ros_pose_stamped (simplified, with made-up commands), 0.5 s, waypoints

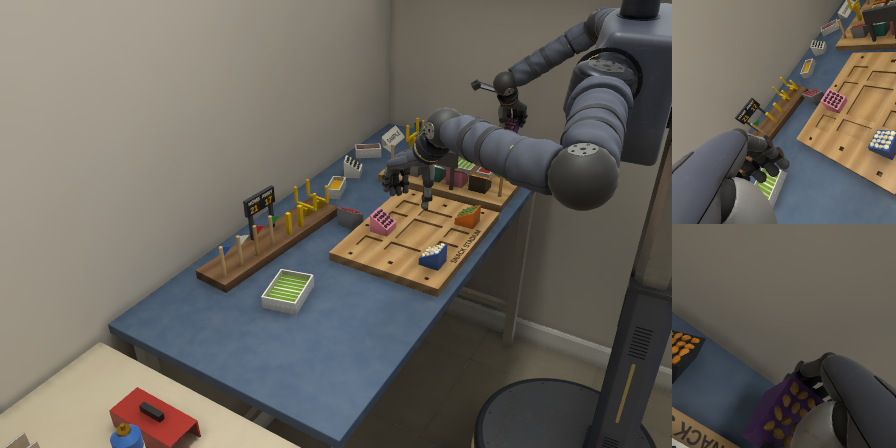R 426 -566 118, 0 -1 -100, -6 -100 1, 49, tips 16 16 124, 21 80 125, 4 80 125, -13 79 122, -28 76 109. L 380 330 324, 0 0 -100, -87 50 0, 62, tips 15 -9 124, 21 -85 125, 5 -85 125, -12 -85 122, -28 -88 109. Base. Camera -65 1410 976, 43 -73 -53, -87 -49 -3
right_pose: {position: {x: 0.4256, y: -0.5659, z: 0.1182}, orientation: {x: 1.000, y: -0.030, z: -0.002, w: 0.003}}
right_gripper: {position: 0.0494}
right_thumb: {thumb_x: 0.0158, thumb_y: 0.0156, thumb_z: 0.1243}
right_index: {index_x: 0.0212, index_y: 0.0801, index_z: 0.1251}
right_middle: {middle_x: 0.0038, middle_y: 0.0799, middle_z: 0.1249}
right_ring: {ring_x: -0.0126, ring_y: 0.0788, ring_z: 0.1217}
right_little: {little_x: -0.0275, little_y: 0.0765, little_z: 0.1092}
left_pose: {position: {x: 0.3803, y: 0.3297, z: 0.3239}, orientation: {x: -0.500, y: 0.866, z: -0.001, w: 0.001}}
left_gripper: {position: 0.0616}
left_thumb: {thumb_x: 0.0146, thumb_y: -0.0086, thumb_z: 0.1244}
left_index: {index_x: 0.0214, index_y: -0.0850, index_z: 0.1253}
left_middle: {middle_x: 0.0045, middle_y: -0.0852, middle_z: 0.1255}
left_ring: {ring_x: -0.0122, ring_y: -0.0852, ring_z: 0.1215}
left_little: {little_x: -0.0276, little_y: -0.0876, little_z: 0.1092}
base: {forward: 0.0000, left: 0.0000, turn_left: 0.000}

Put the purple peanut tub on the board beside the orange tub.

right_pose: {position: {x: 0.4209, y: -0.4898, z: 0.1634}, orientation: {x: 0.956, y: 0.294, z: 0.000, w: 0.000}}
right_gripper: {position: 0.0347}
right_thumb: {thumb_x: 0.0157, thumb_y: 0.0297, thumb_z: 0.1222}
right_index: {index_x: 0.0210, index_y: 0.0711, index_z: 0.1242}
right_middle: {middle_x: 0.0039, middle_y: 0.0762, middle_z: 0.1242}
right_ring: {ring_x: -0.0119, ring_y: 0.0764, ring_z: 0.1214}
right_little: {little_x: -0.0275, little_y: 0.0763, little_z: 0.1092}
left_pose: {position: {x: 0.3808, y: 0.3297, z: 0.3238}, orientation: {x: -0.500, y: 0.866, z: -0.001, w: 0.001}}
left_thumb: {thumb_x: 0.0147, thumb_y: -0.0087, thumb_z: 0.1243}
left_index: {index_x: 0.0214, index_y: -0.0852, index_z: 0.1253}
left_middle: {middle_x: 0.0046, middle_y: -0.0854, middle_z: 0.1255}
left_ring: {ring_x: -0.0122, ring_y: -0.0854, ring_z: 0.1215}
left_little: {little_x: -0.0273, little_y: -0.0872, little_z: 0.1091}
